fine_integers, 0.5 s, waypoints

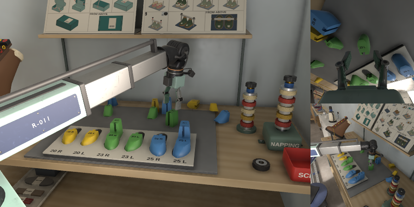R 812 99 107, -2 11 -99, -6 -99 -11, 61. Base. Camera 38 -641 532, 63 68 -37, 73 -68 -2
81232,9893,10728,-30279,938,343,6136,0,0,0

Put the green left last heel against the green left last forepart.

81135,10014,3483,-31326,-1899,63,6137,0,1,0
